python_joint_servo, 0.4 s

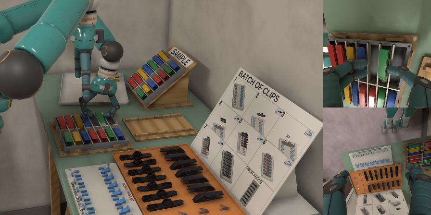R joints 130 88 -62 114 124 -112 -25, 382 -255 1112, 0 0 -100, 0 100 0, 126, tips 0 -75 146, 12 74 147, -12 74 147. L joints 126 61 -105 106 -65 70 69, 446 139 837, -22 -4 -98, 97 13 -22, 38, tips 0 28 130, 12 -27 131, -12 -27 131. Torso joints 389. Base. Camera 313 -1398 1545, 21 89 -40, 98 -20 5
right.servo_j([2.275, 1.534, -1.074, 1.983, 2.173, -1.961, -0.445])
right.gripper.move(0.126)
right.move_thumb(0.000, -0.075, 0.146)
right.move_index(0.012, 0.074, 0.147)
right.move_middle(-0.012, 0.074, 0.147)
left.servo_j([2.191, 1.069, -1.833, 1.845, -1.136, 1.227, 1.199])
left.gripper.move(0.038)
left.move_thumb(0.000, 0.028, 0.130)
left.move_index(0.012, -0.027, 0.131)
left.move_middle(-0.012, -0.027, 0.131)
torso.move(0.389)
base.move(0.000, 0.000, 0.000)

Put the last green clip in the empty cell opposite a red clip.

right.servo_j([2.272, 1.534, -1.075, 1.985, 2.172, -1.959, -0.446])
left.servo_j([2.225, 1.067, -1.848, 1.833, -1.123, 1.236, 1.191])
